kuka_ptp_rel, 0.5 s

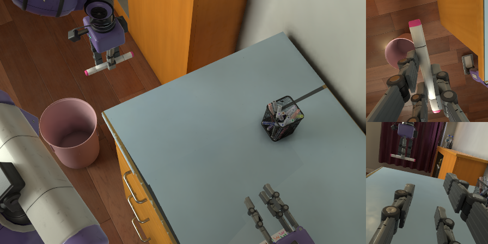R joints 87 81 -75 85 11 67 -119, 611 -145 879, 0 100 0, 100 0 0, 38. L joints 65 119 -42 117 107 -69 25, 472 416 843, 0 0 -100, 0 -100 0, 14. Torso joints 280. Camera 238 -331 1949, 26 38 -89, 87 -49 5

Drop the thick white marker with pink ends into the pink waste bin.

R: PTP_REL {A1 -0.05, A2 -0.01, A3 -0.01, A4 0.02, A5 0.00, A6 -0.01, A7 -0.05}
L: PTP_REL {A1 -4.71, A2 3.36, A3 -15.83, A4 -0.15, A5 -2.64, A6 18.14, A7 -8.36}
L: GRIP(0.0)
